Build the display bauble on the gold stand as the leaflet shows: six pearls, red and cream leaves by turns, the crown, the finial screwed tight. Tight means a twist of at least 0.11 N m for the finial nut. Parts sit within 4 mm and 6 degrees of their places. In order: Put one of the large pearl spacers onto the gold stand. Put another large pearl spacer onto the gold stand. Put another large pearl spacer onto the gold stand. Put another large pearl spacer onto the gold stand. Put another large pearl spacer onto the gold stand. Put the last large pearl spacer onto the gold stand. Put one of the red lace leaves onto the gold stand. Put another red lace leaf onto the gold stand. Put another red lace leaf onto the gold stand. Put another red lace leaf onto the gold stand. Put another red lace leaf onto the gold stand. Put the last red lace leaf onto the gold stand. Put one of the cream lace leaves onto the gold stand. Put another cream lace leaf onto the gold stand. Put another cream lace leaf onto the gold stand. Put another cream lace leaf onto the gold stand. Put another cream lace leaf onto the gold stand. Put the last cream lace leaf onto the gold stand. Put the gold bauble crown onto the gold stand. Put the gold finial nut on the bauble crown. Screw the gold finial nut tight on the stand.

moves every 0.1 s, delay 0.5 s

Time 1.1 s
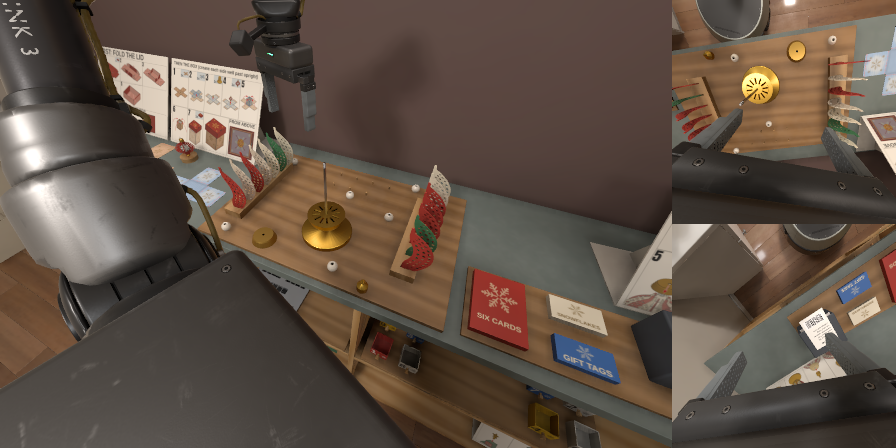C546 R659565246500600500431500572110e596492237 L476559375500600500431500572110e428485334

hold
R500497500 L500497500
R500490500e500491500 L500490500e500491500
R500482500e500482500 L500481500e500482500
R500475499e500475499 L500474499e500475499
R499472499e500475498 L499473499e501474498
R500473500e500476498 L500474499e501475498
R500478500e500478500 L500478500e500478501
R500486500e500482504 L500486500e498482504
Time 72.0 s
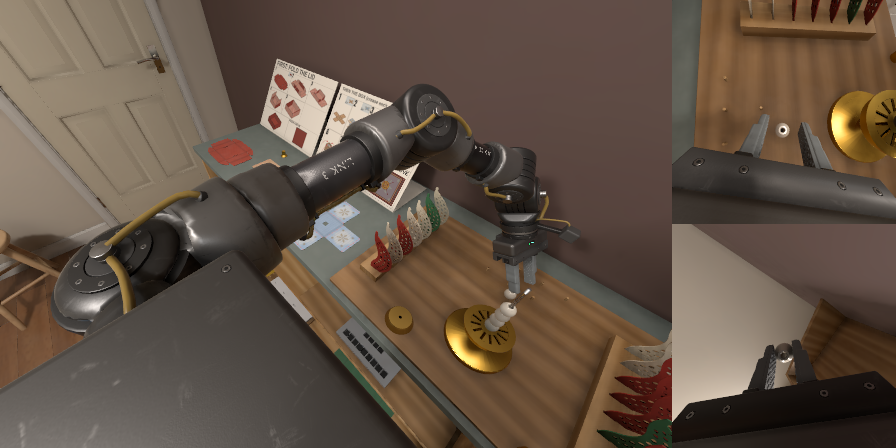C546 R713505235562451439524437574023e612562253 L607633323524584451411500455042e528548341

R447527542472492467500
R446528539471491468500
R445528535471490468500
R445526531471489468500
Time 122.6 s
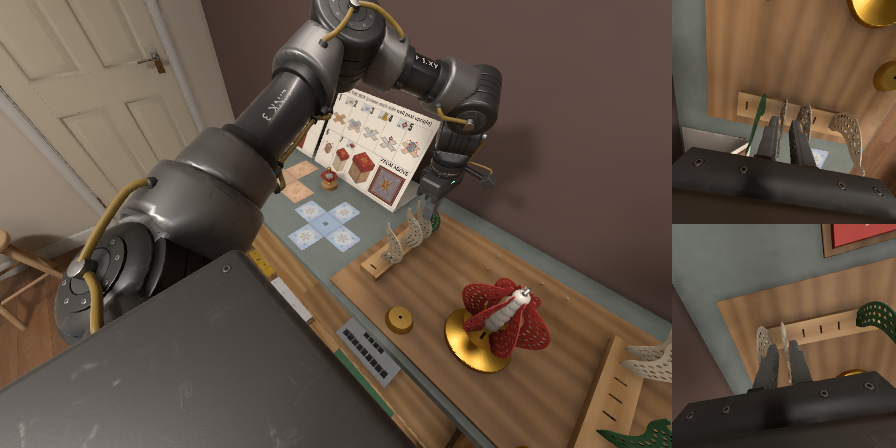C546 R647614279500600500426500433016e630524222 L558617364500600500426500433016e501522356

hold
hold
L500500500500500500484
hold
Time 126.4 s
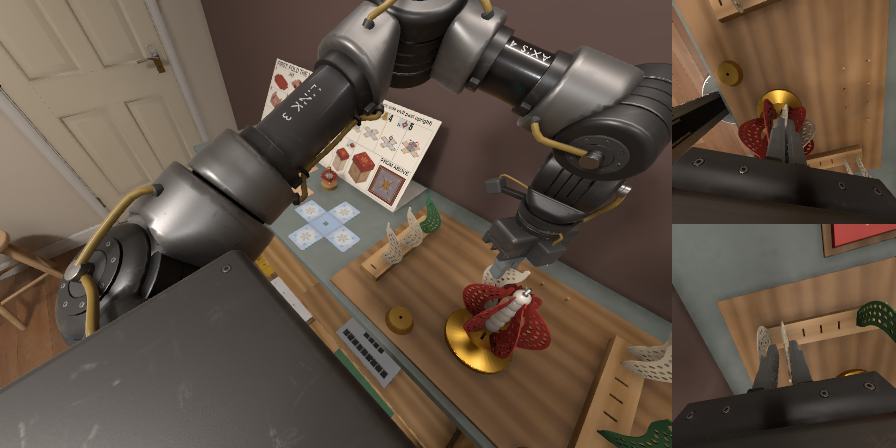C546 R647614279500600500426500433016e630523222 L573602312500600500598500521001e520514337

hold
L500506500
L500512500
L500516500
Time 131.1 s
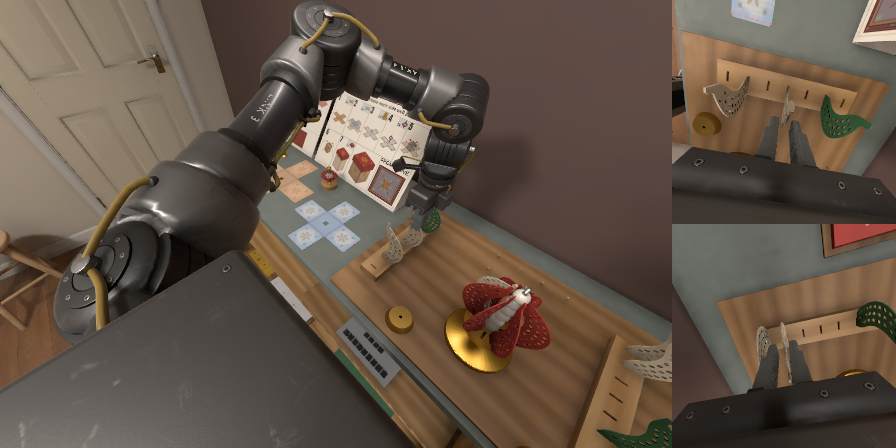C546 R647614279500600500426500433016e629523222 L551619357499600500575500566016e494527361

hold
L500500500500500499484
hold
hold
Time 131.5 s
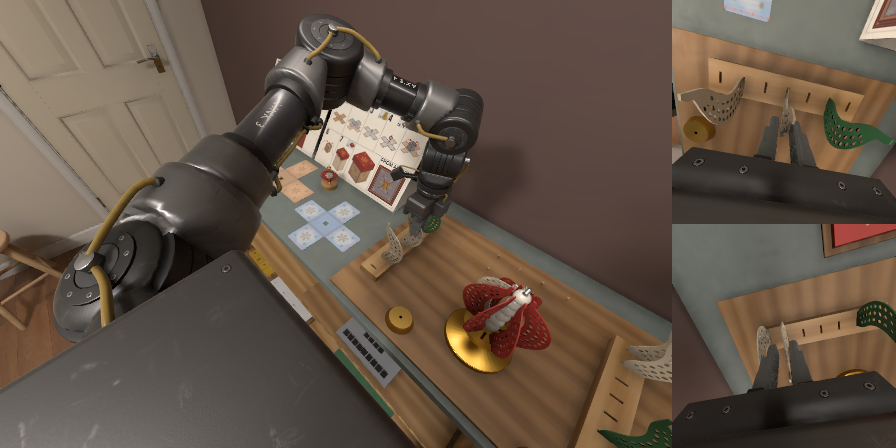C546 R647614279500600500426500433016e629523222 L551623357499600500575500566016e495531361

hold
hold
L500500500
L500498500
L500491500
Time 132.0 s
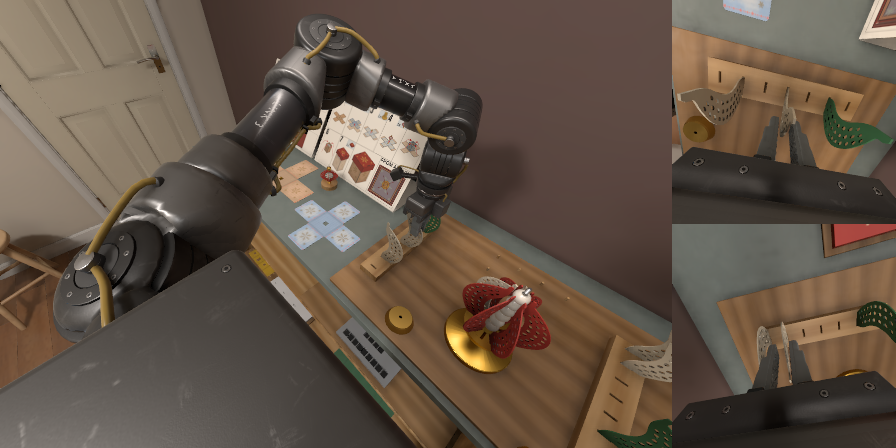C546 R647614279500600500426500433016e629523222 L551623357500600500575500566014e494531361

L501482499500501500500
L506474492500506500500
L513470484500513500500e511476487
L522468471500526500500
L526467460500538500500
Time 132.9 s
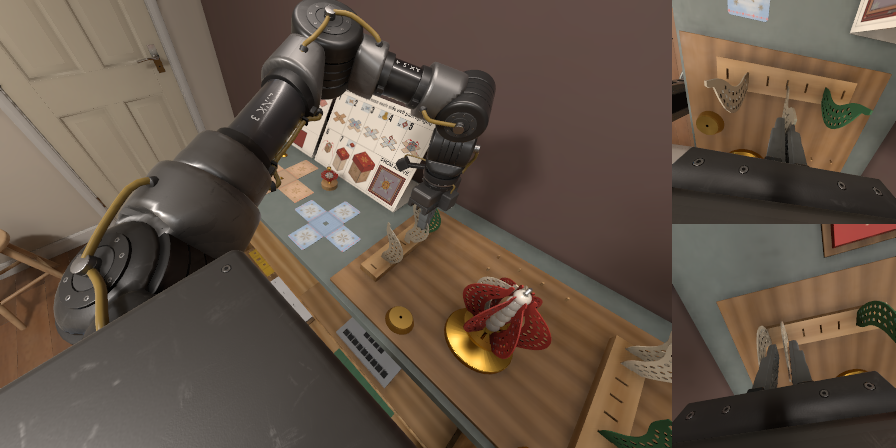C547 R647614279500600500426500433016e630523222 L553615354500600500580500560001e496525359

L485496471499554500500e496484493
L486496471499554500500
L486496471500555500500
L485496470500555500500
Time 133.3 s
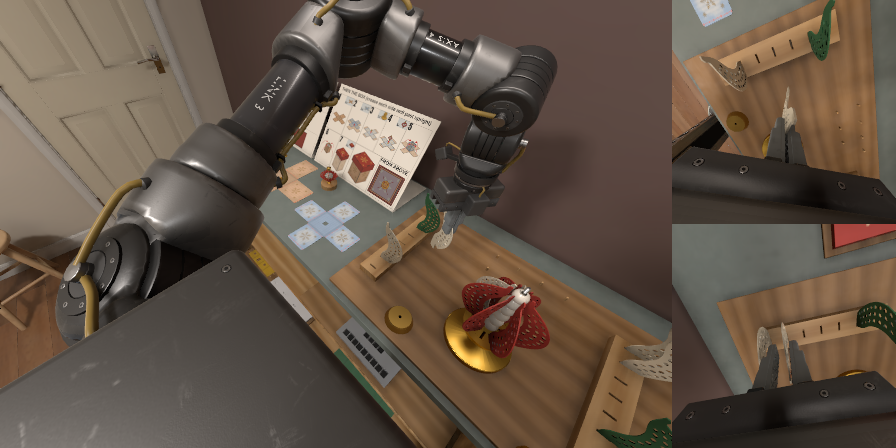C546 R647614279500600500426500433016e629523223 L560604339500600500600500505001e502515351

L485496470500555500500
L487496470500554501500e503487489
L497496471500548501500e510488485
L510497470499541500500e517492481
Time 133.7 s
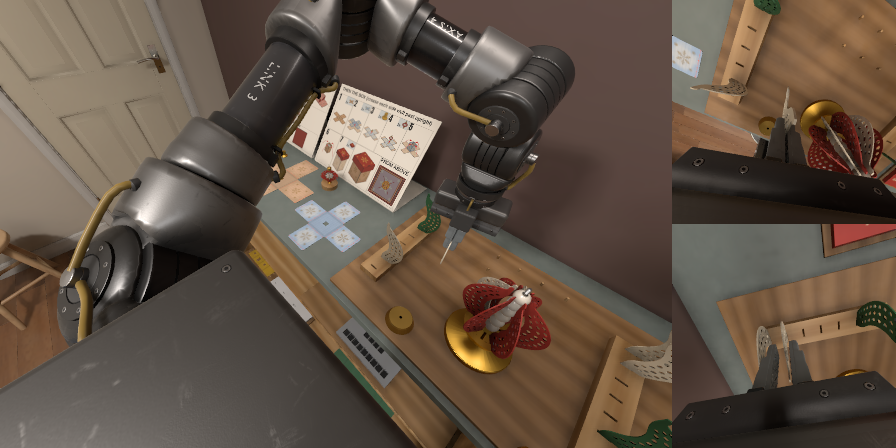C546 R647614279500600500426500433016e630523222 L556602327500600500577500436001e502508348

L527498473499528500500
L537500478500516500500
L531504485500507500500
L518508492
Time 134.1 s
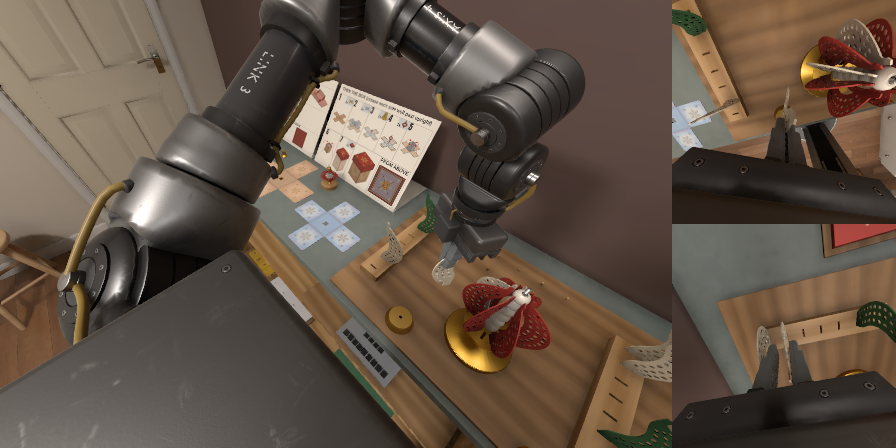C546 R647614279500600500426500433016e630523222 L550600315501600501513501401001e502504344

L507507498
hold
hold
hold
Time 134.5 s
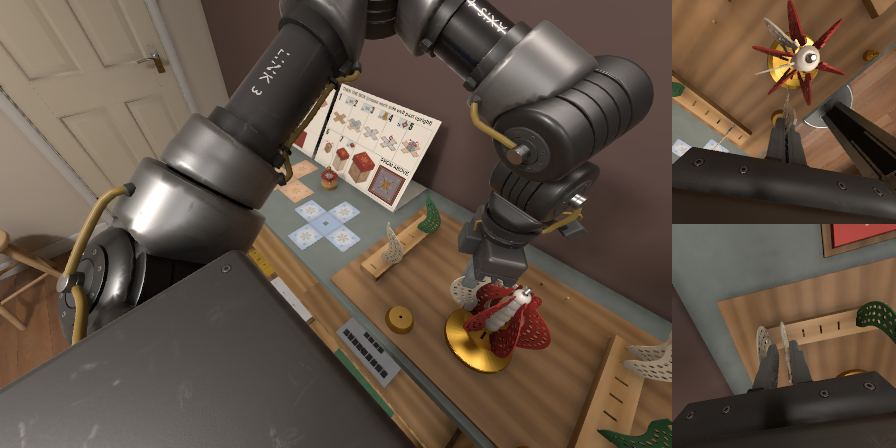C546 R647614279500600500426500433016e630523222 L558599305500600500471500404001e511502336

hold
hold
hold
hold
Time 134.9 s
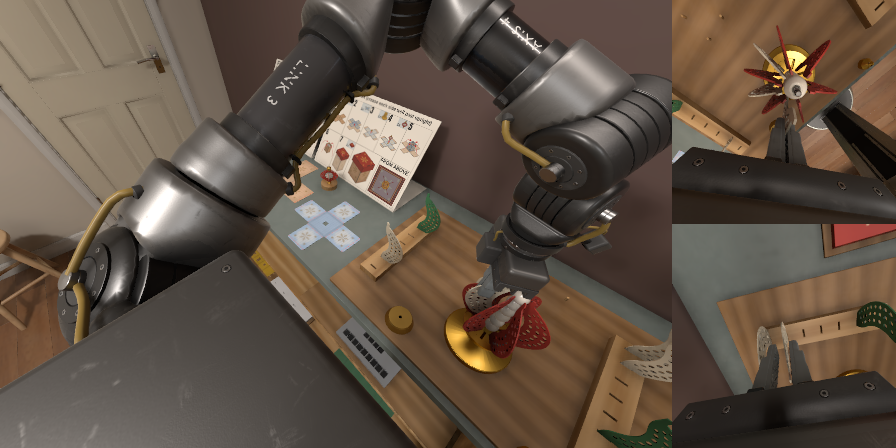C546 R647614279500600500426500433016e629523222 L563602303500600500469500405001e516504333

hold
hold
R500510500 L500506500
R500520500e506518501 L500512500
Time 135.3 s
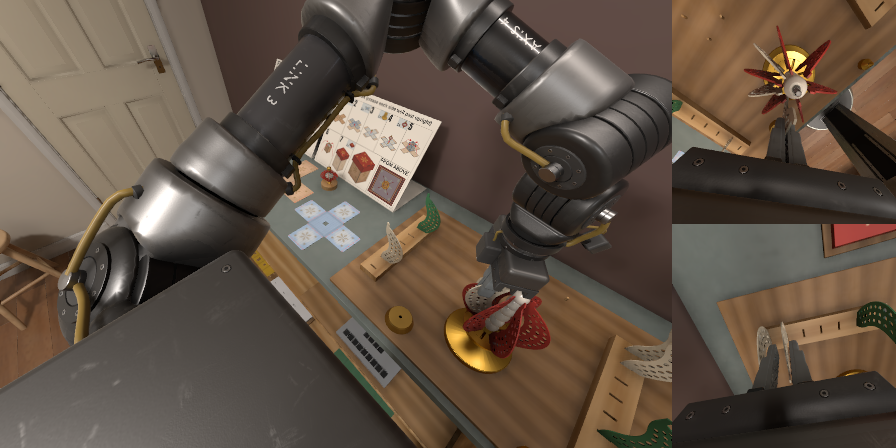C546 R647614279500600500426500433016e629523222 L563602303500600500469500405001e516504334

R500525500e507522501 L500516500
R500522500 L501516500
R500514500 L500511500
hold
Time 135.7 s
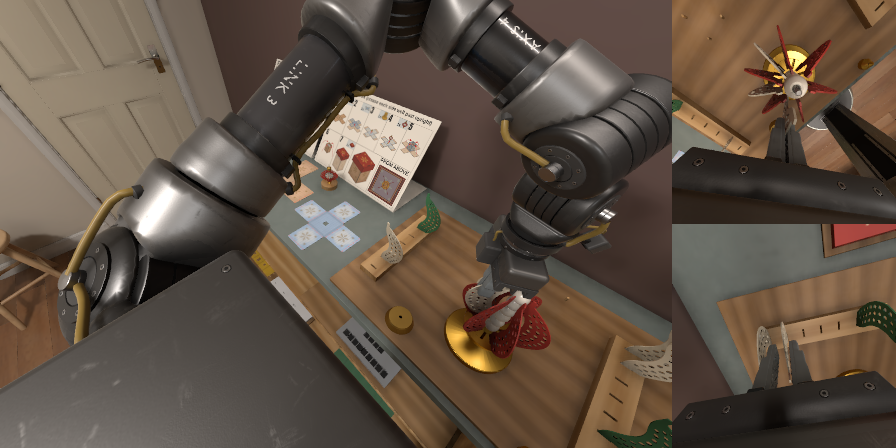C546 R647614279500600500426500433016e629523222 L563602303500600500469500405001e516504334

hold
hold
hold
hold
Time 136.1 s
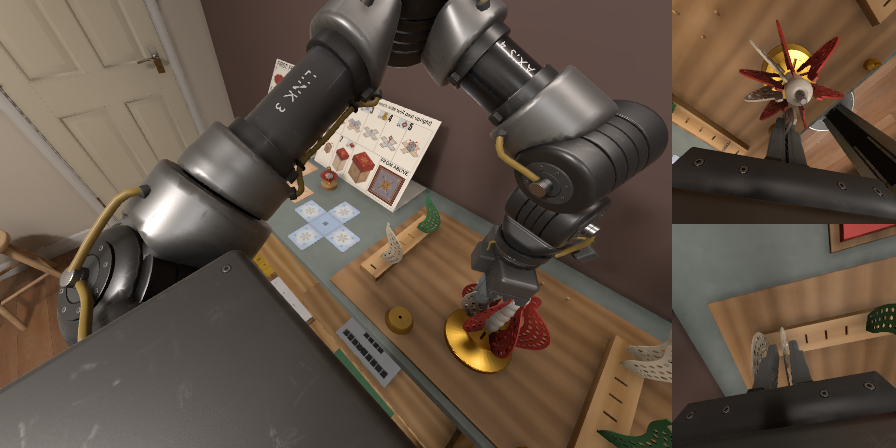C546 R647623279500600500426500433016e631530223 L563608303500600500469500405001e518508334

L500507499
L500513499
L500512500
hold
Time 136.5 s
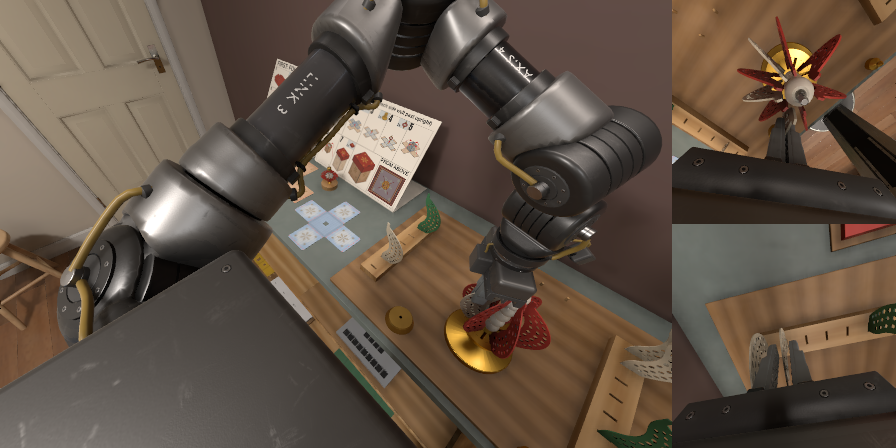C546 R647624279500600500426500433016e632531223 L563609303500600500469500405001e518509335

hold
hold
R500500500500500500484 L500501500500500500515
hold
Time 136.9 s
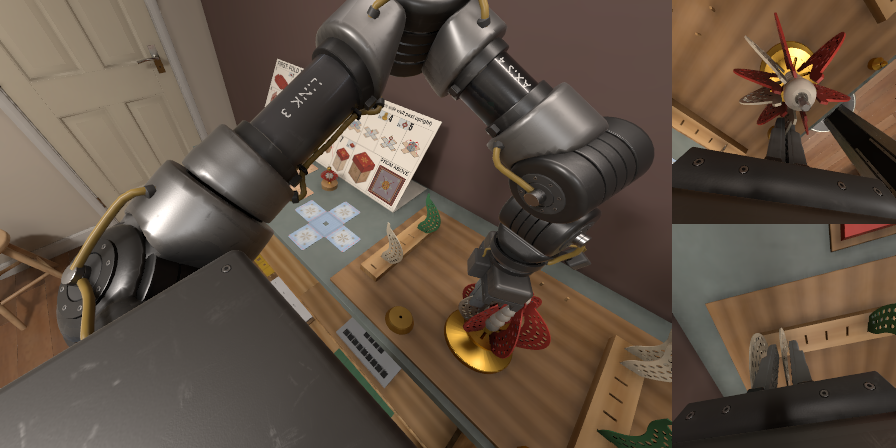C546 R647624279500600500426500433016e632531223 L563612303500600500469500405001e520511335

hold
hold
hold
hold
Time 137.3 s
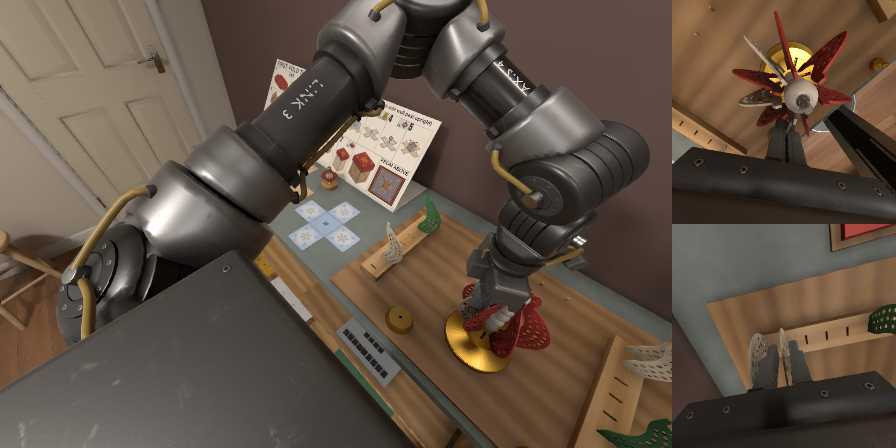C546 R647624279500600500426500433016e632531223 L563612303500600500469500405001e520511335

R500494500 L498495500
R500485500 L495487501
R495473505 L493476502500503500500
R486461512500501500500 L492465503500507500500
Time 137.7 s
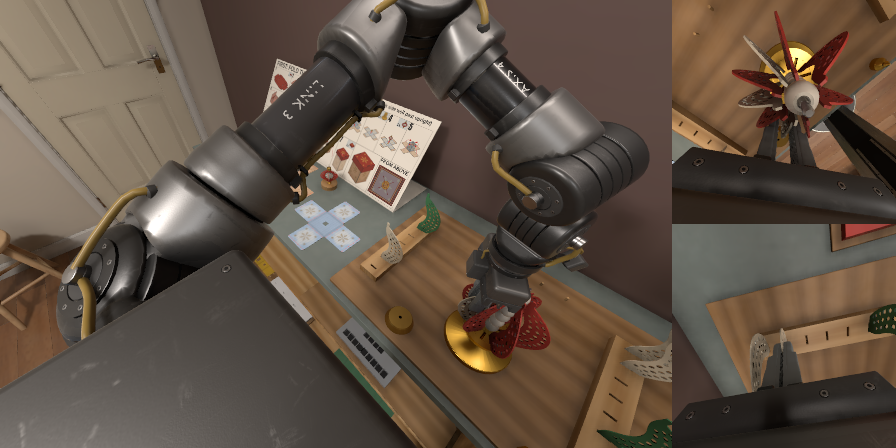C546 R647624279500600500426500433001e632531223 L563612303500600500469500405016e520511335

R472455516500503500500 L489465509500512500500
R457457514500505500500 L485478520500515500500e475481507
R444467506500508500500e487471500 L479496534500516500500
R436480495499512500500e490473494 L473512546500516501500
R433492485499515501500e496483492 L468521552500516501500
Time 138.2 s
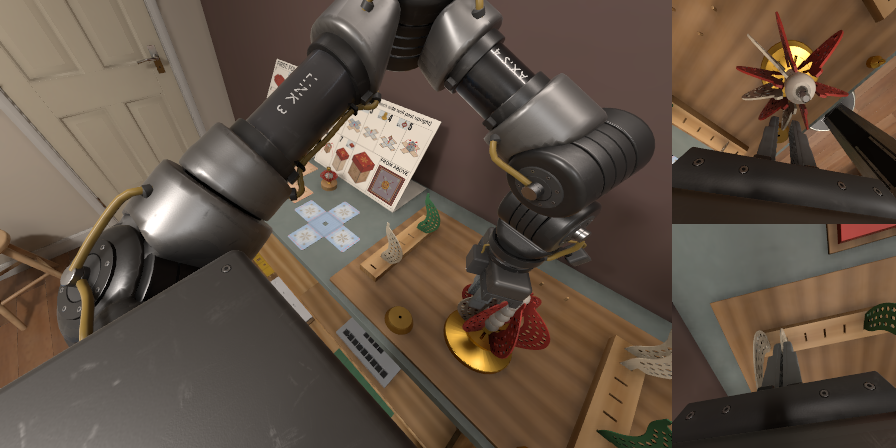C546 R647619279500600500425500433001e631528222 L562608303500600500468500405016e517508335

R431497480500516501500 L466526554500515500500
R432499478500516501500 L468526552500514500500
R433499476500517501500 L470524548500513500500e465527532
R438500480499518501500 L475520540500511500500e469524526
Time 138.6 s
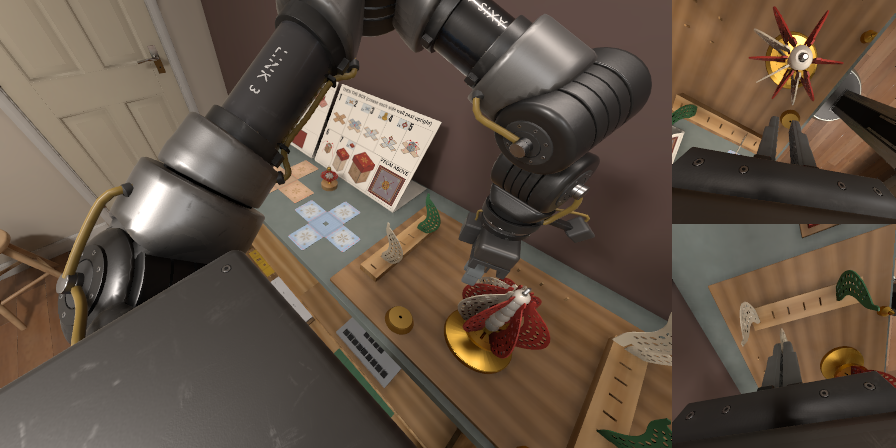C546 R632602284500600501421501438001e626517224 L556599311501600500451500413016e507501339

R446500491499517501500 L482514528500507500500e478520518
R458500510499513501500 L490507516501504500500e488512510
R470501530500508501500 L497503507
R482503536
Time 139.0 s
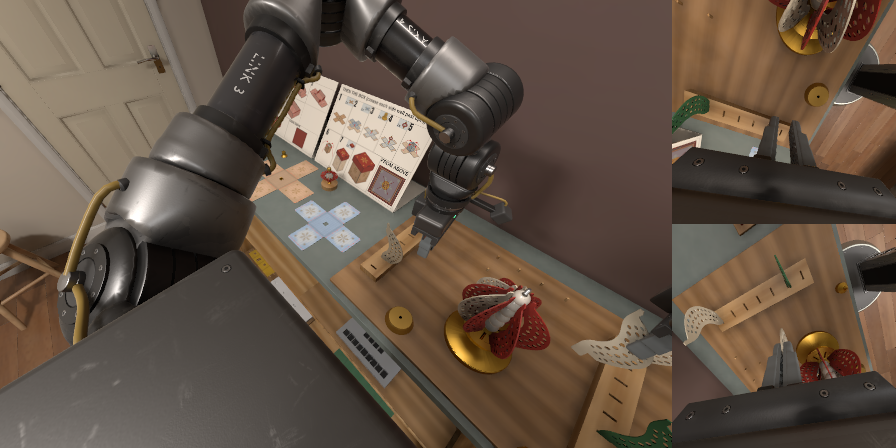C546 R605600277501600501410501456001e625513221 L544608331500600500434500425016e494507351

R491507527500501501500
R497508514
R499505504
hold
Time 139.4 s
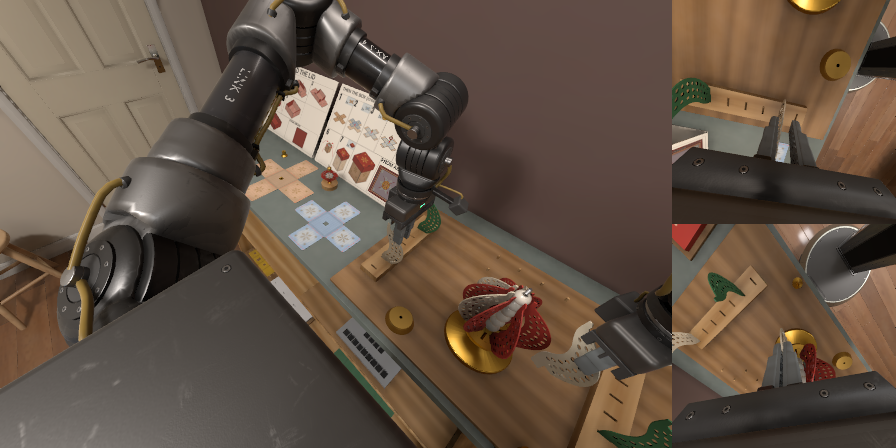C546 R584599274501600500403501477001e620511228 L536614343500600499426500433016e484515360

R500500499
hold
hold
hold
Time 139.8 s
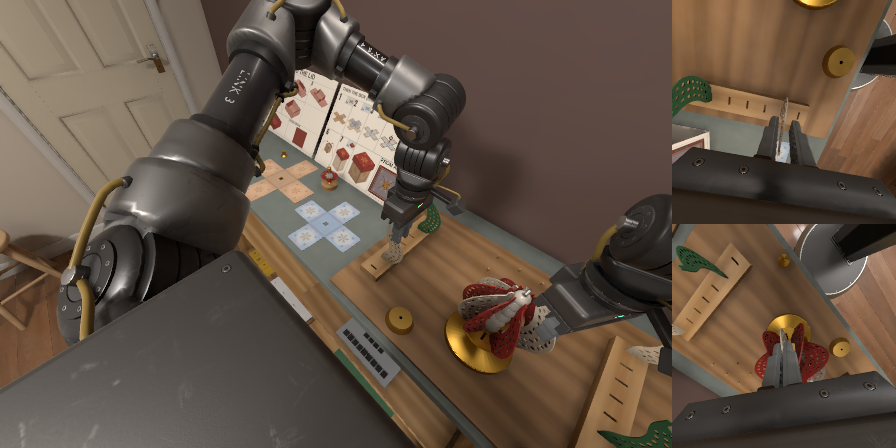C547 R579602285500600500402500480001e614513238 L536614343500600500425500433016e484516359

hold
hold
hold
hold
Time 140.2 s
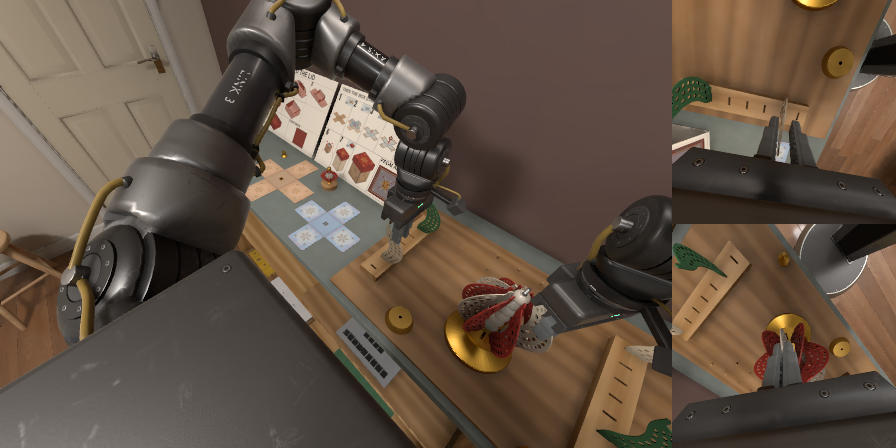C546 R579602285500600500402500480001e614514239 L536614344500600500426500433016e484516360

R500506500e499501502 L499510500
R500512500e499505504 L499520500
R500516500 L500525500
R500516500 L501522500
R500511500 L500513500
hold
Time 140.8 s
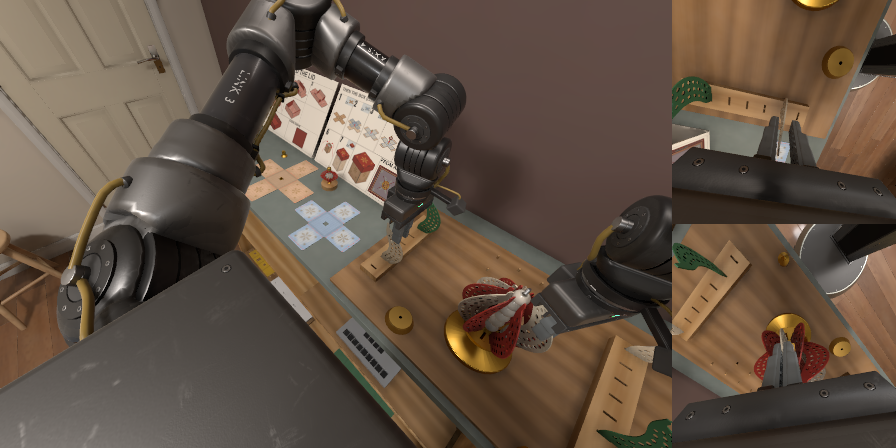C546 R579602285500600500402500480001e614514238 L536614344500600500426500433016e484516360

hold
hold
hold
R500507500
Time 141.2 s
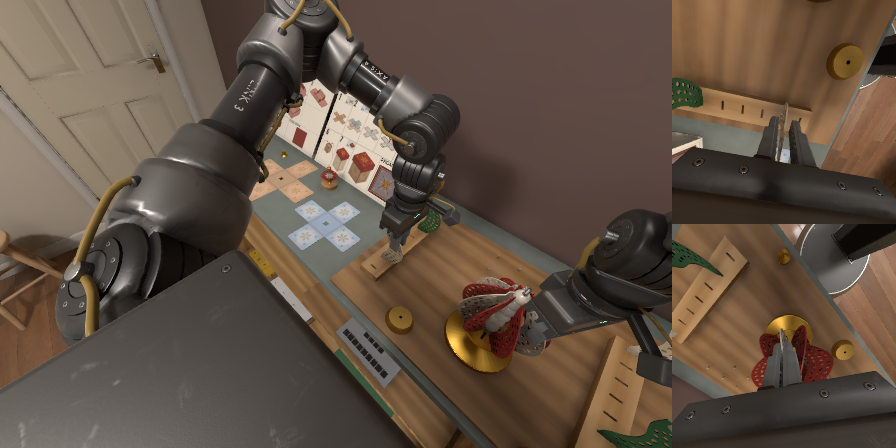C547 R579607285500600500402500480001e615516240 L536622344500600500426500433016e486521361

R500514500
R500513500
hold
hold
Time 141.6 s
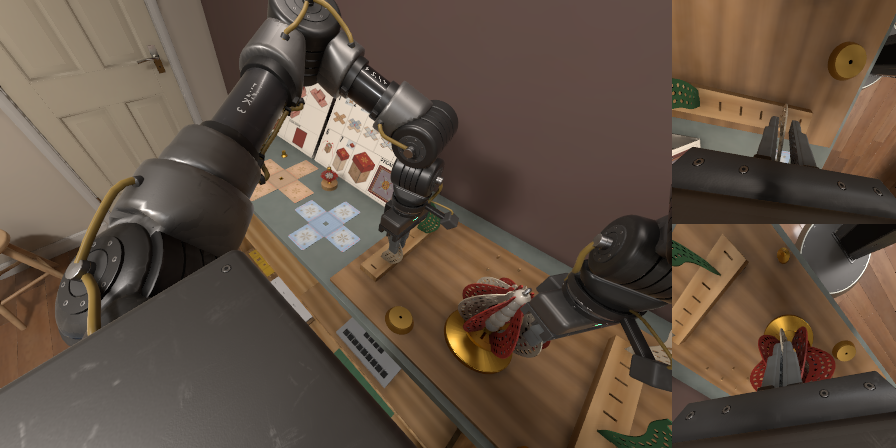C546 R579608285500600500402500480001e615517240 L536623344500600500426500433016e486522362

R500501499500500500515 L500500499500500500484
hold
hold
L500500500
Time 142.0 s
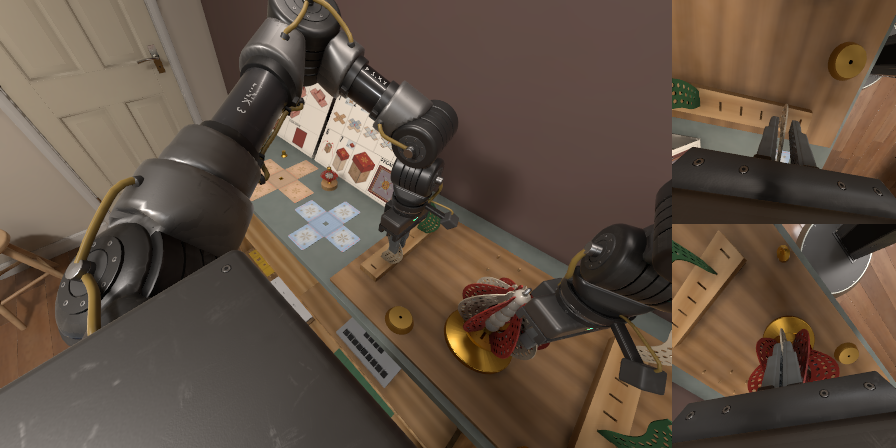C546 R579612285500600500402500480001e615520241 L536623344500600500426500433016e486522362

hold
hold
R500498500 L500499500
R501491497 L500492500
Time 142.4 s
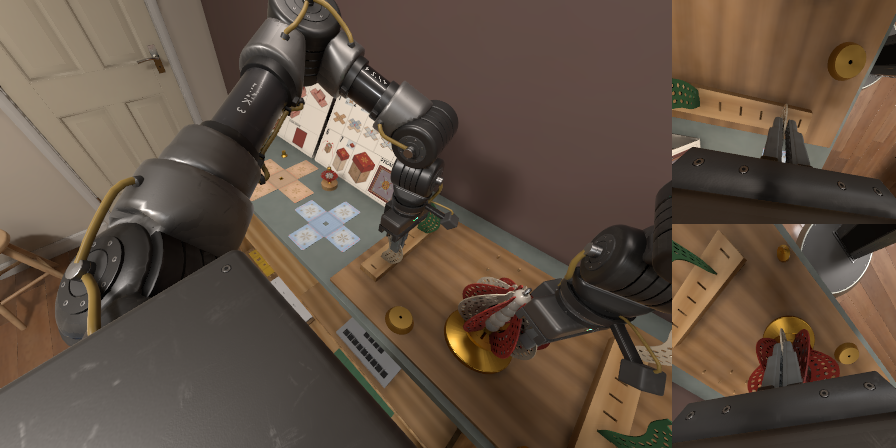C546 R579612285500600500402500480001e616520241 L536623343500600500426500433002e486522362

R501481494500499500500 L501483499500501500500
R502469492500495500500 L506475493500503500500
R505462492500491500500 L512470484500507500500
R519468495500487500500e501476479 L520467470500515500500
R536481499500486500500 L524467459500522500500
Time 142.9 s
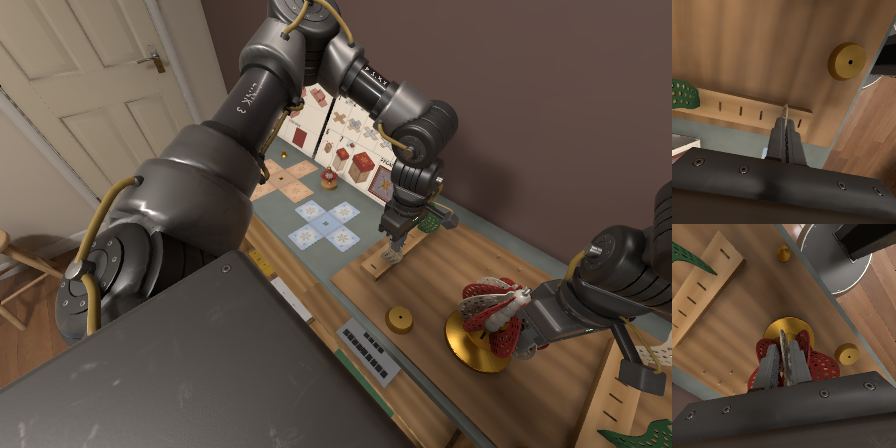C546 R579612285500600500402500480016e616520241 L536623343500600500426500433001e486522362

R555496502500486500500 L519470448500530500500e526471472
R565506502500488500500 L509474442500536501500
R570511502500489500500 L496479439500541500500
R570513502500490499500 L487483438500544500500
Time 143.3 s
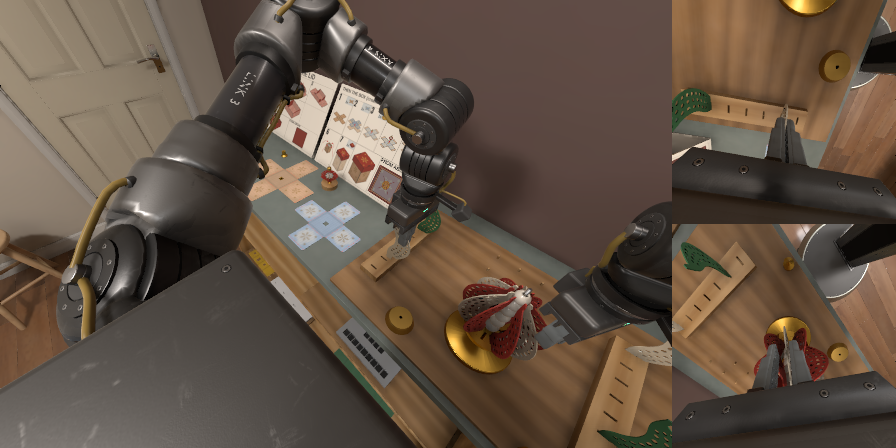C546 R581600282500600500404500472016e616513236 L539613340501600500421500438001e487516359

R569513503500490499500e509510494 L487484438499545500500
R569513503500490499500e506510499 L494483438499546501500
R571514503500490499500e504513504 L511481441499544501500
R570515502500491499500e502516510 L527482448500541501500
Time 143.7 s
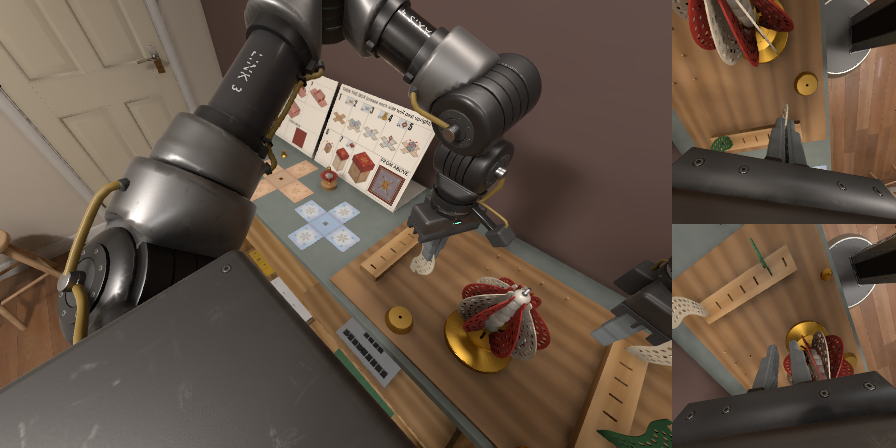C546 R602599283499600500411500455016e620511228 L545602319500600500403500477001e496505349

R565517503501492499500 L541491465499534500500
R554518503501493499500e501525516 L547504486499525500500
R534520503500495499500e502525513 L545517508499515500500
R515519503 L537523520
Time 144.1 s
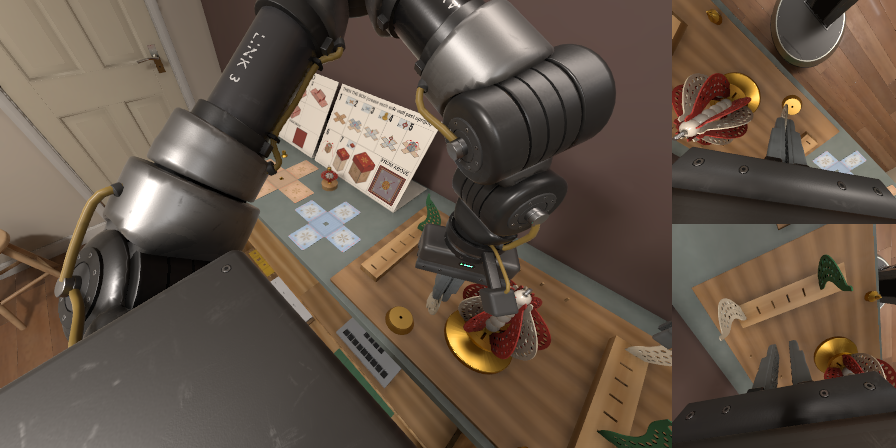C546 R629603284499600500418499443016e625515225 L542595295500600500407500537001e504497338

R503513502 L524523519
R500505500 L511518511500500499500
L504510504
hold
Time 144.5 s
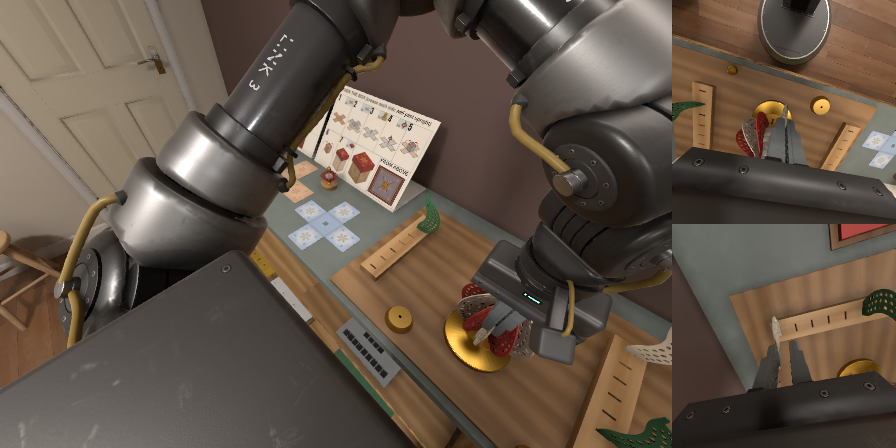C546 R653610285499600500425500434016e625523230 L557593284499600500431499573001e515495325

L500501501
hold
hold
hold
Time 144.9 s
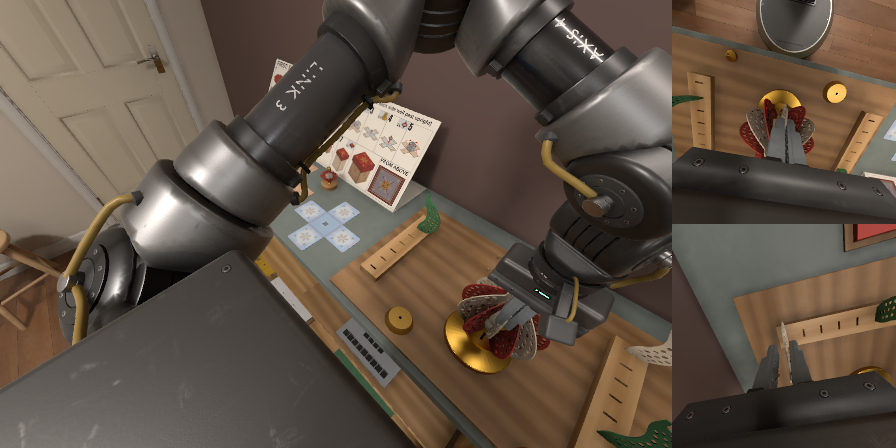C547 R655614285500600500425500433016e626528232 L566601289499600500434500575001e522502324

hold
hold
hold
R499510500 L500506500
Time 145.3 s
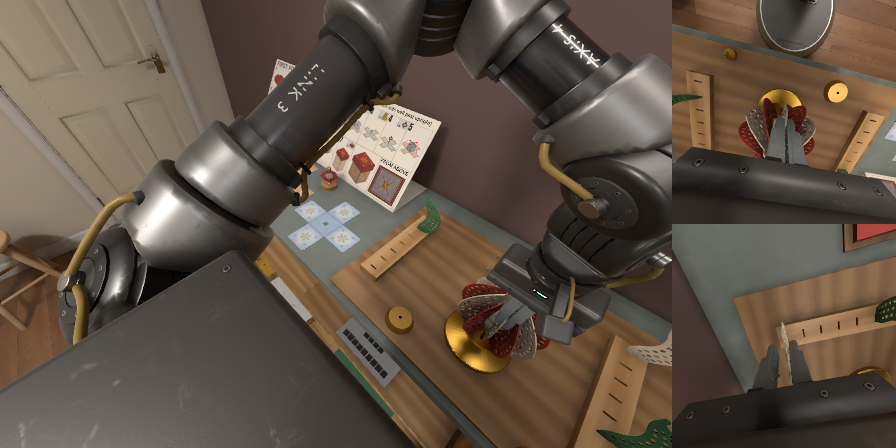C546 R655614285500600500425500434016e626528232 L566602290500600500433500575001e522503325

R499520500 L499512500e504505499
R500525500e506521499 L499516499
R501522500 L500516500
R500514500 L500511500
hold
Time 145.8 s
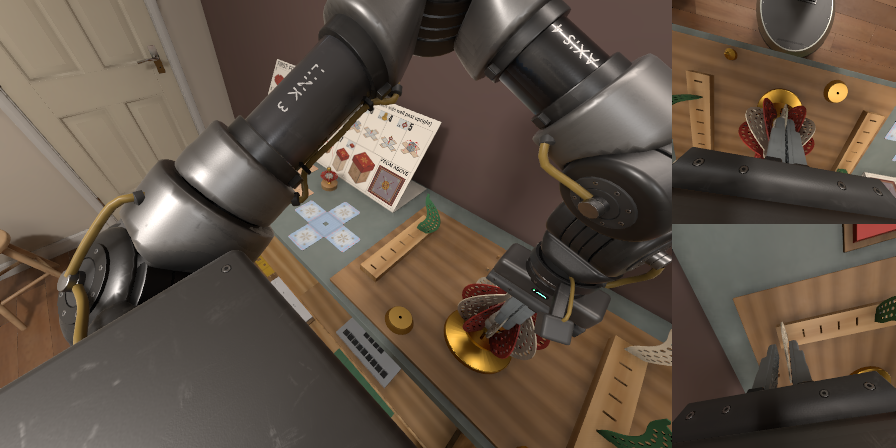C546 R655614285500600500425500434016e626528232 L566602290500600500433500575001e522503325

hold
hold
hold
L500507500
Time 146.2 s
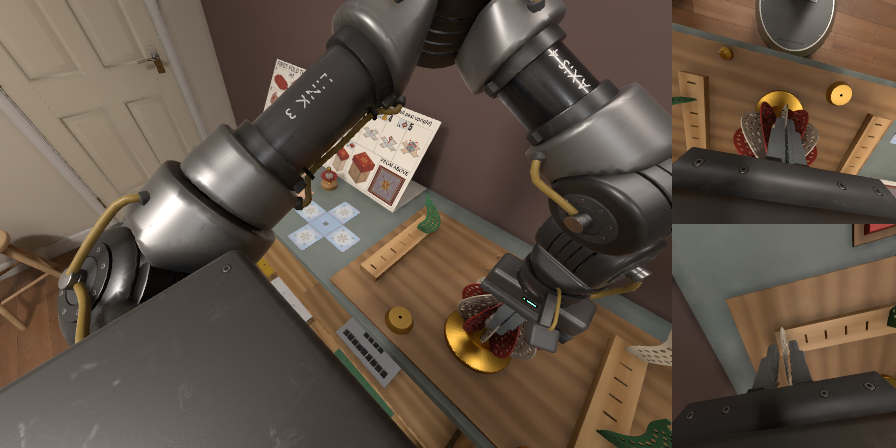C546 R655623285500600500425500434016e627534232 L566608290500600500433500575001e524506325

L500514500
L500512500
hold
hold
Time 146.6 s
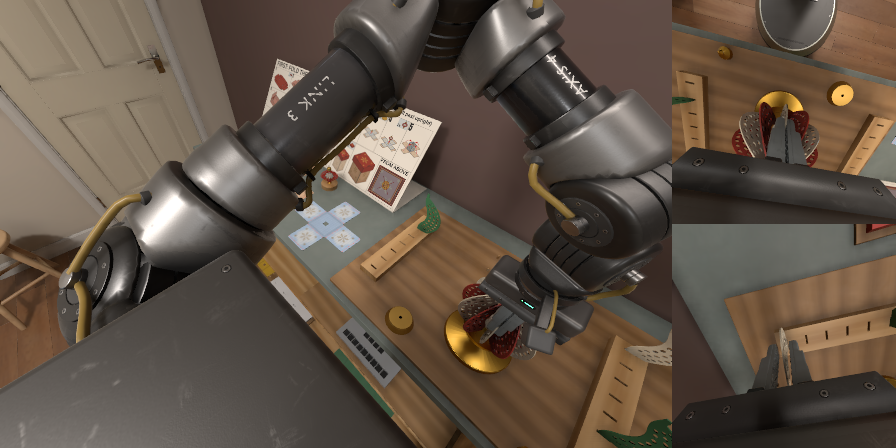C546 R655624285500600500425500434016e628535232 L566608290500600500433500575001e525506325

R500500500500500500484 L500502500500500500515
hold
hold
hold
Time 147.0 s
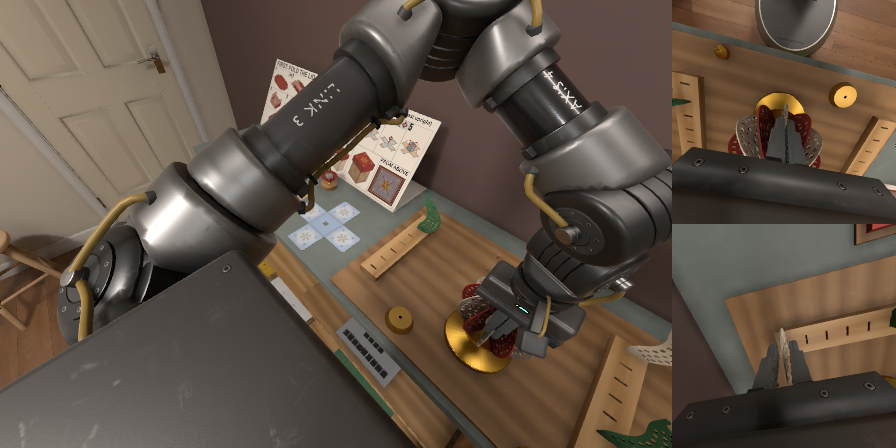C546 R655624285500600500425500434016e628535232 L566612290500600500433500575001e526509325

hold
hold
R500495499 L498494498
R500487499 L496485496
R496477504500499500500 L494474495500493500500
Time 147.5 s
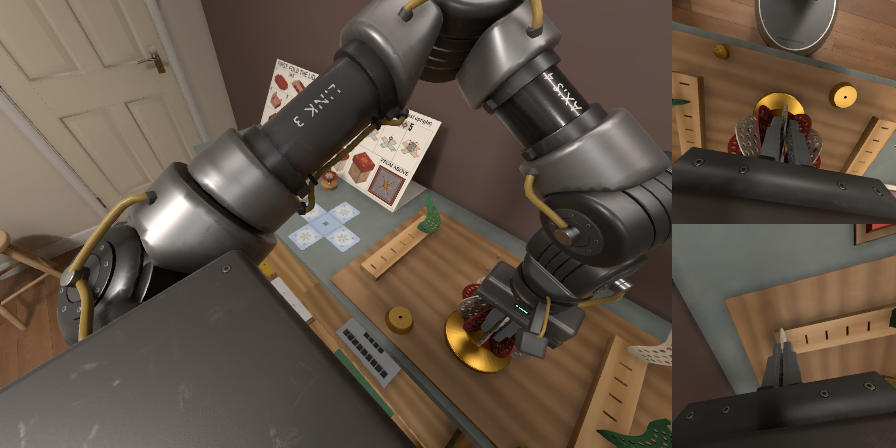C546 R655624285500600500425500434001e628535232 L566612290500600500433500575016e527509325

R489470512500498500500 L492465496500483500500
R476467521500495500500 L487472502500471500500
R462467527500492500500 L479493513500461500500
R449471526500488500500 L470517523500458500500
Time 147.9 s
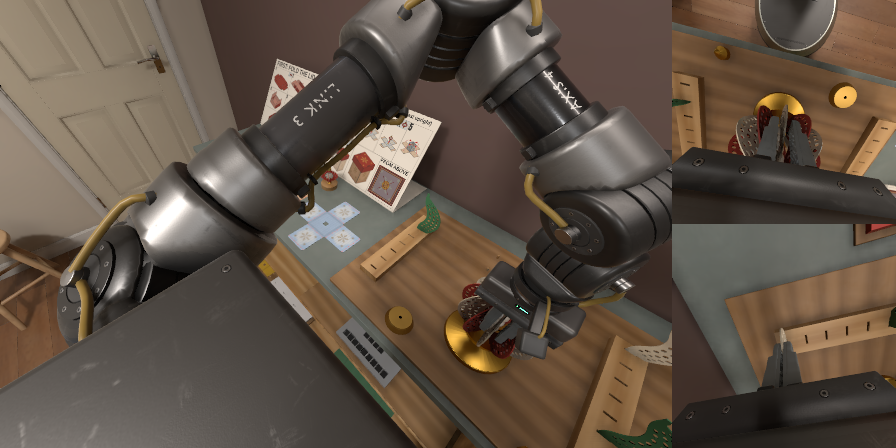C546 R655623285500600500425500434001e628535232 L566611289500600500433500575016e526509325

R441476518500485500500 L465536529500460500500e487523534
R436483505500483500500 L462546531500463500500e487530536
R433488494500481500500e496479491 L461550530500465500500e487535536
R433491489500481500500e493476493 L463549527500469500500
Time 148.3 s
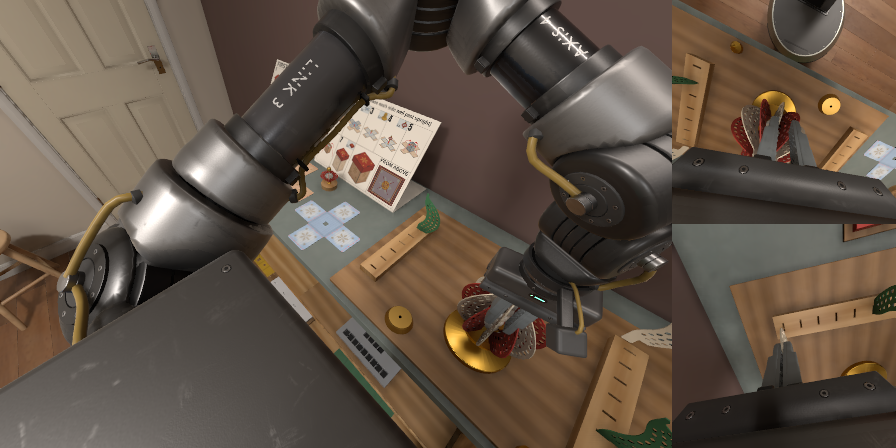C546 R649611291500600500428500430001e624529235 L562600289500600500416500554016e521502326

R431493489500481501500e488476498 L466548525500472500500
R434495493499485501500e486482505 L475541519500479500500
R440497499499489501500 L486531511
R455501503500494501500 L496518504500496500500
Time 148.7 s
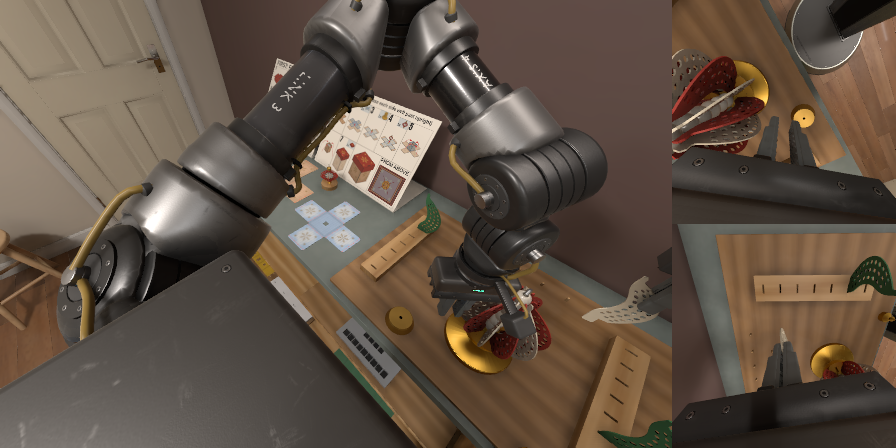C547 R625602296501600500444501417001e620520236 L548614300500600500400500502016e515510338

R472507503500497501500 L500508500
R487508502 L501502499
hold
hold
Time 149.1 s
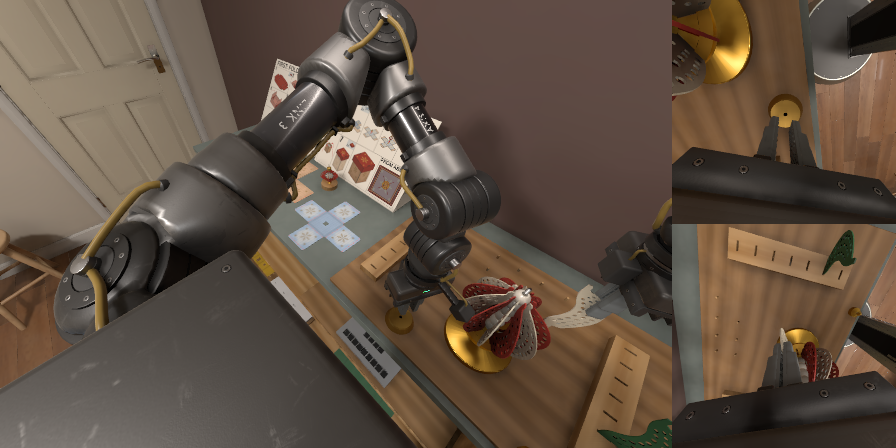C547 R599600293501600500465500406001e616511235 L536632309500600500405500468016e511525350

R500500500
hold
hold
hold
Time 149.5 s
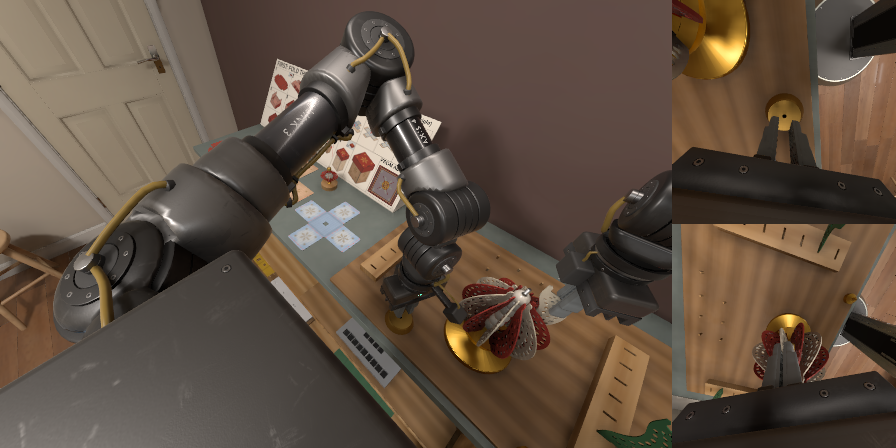C546 R589602294500600500469500405001e612512240 L536636309500600500406500466016e511529352

hold
hold
hold
R500506500 L500500500500500500540
R500512500 L500500500500500500540
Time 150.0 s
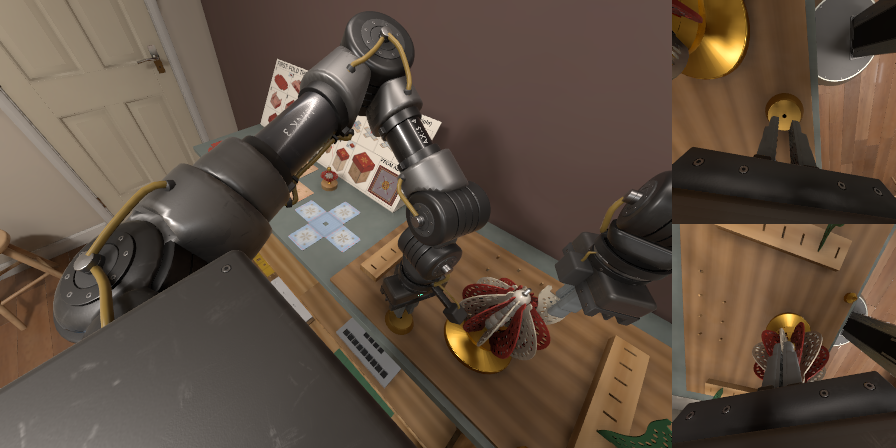C546 R589602294500600500469500405001e612512240 L536636309500600500406500467016e511529352

R500517500 L500500500500500500540
R500516500 L500500500500500500540
R500510500 L500500500500500500540
L500501500500500500527
L500505499
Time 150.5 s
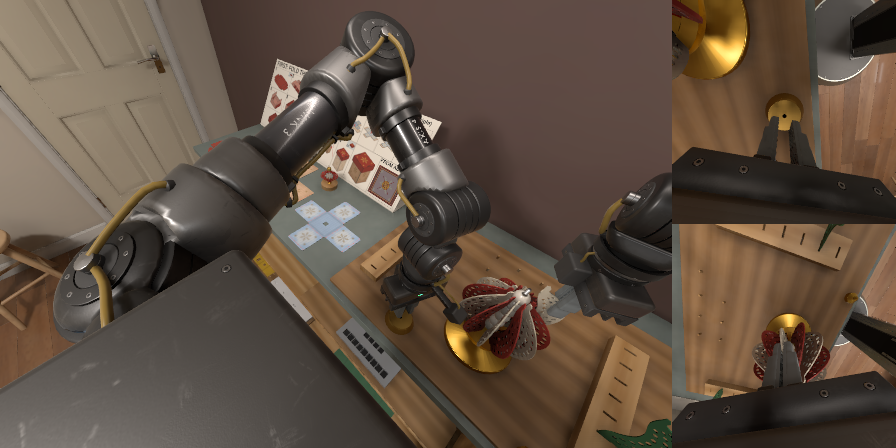C546 R589603294500600500469500405001e612512240 L536636309500600500406500467016e511529352

L500510499
L500518499
R500500500 L500524500
L499522500
